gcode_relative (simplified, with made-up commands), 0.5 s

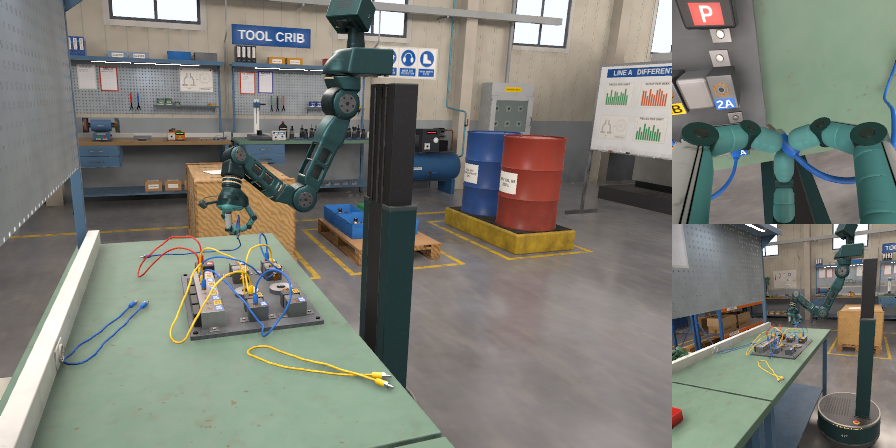R 441 55 984, -16 -19 -97, -51 -82 24, 10, tips 0 -11 134, 12 7 136, -13 8 136. Base. Camera 682 1664 1414, -33 -91 -24, -94 33 2

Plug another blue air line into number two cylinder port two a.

G91 G1 X12.9 Y51.5 Z-42.0 A-15.9 B7.7 C-2.3 S0.0
